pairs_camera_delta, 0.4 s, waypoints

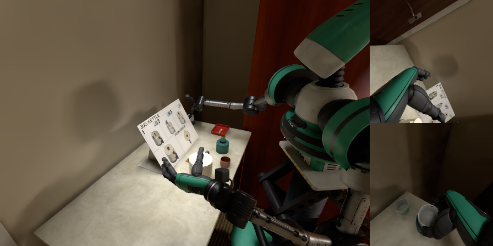R 43 -55 1476, -43 73 53, 29 -45 85, 38, tips 15 10 124, 15 80 125, 6 45 63, -10 42 56, -22 42 51. L -5 101 582, -14 -57 81, 95 -30 -5, 96, tips 15 12 123, 21 -106 124, 4 -106 125, -13 -107 122, -28 -104 102. Base. Camera 705, -2 -89 -46

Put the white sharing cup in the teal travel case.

R: position x=+0 y=+10 z=+5 grip=-15 thumb thumb_x=+1 thumb_y=+15 thumb_z=-1 index index_x=+1 index_y=-15 index_z=-2 middle middle_x=+0 middle_y=+0 middle_z=+0 ring ring_x=+0 ring_y=+0 ring_z=+0 little little_x=+1 little_y=-1 little_z=+0 | L: position x=+0 y=+0 z=+0 | base forward=+0 left=+0 turn_left=+0.0
